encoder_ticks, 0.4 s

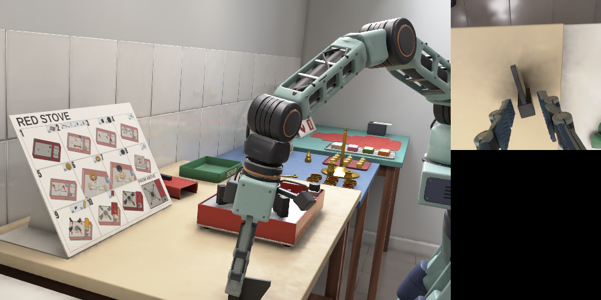R joints -58 65 11 55 -19 57 -121, 368 599 865, 13 4 -99, -23 97 1, 37. Torso joints 383. Base. Camera 110 1331 1236, 37 -91 -19, -92 -39 8
1390,2784,2175,2673,1835,2694,667,37,383,0,0,2048

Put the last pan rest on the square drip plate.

1390,2781,2175,2678,1834,2691,668,9,383,0,0,2048
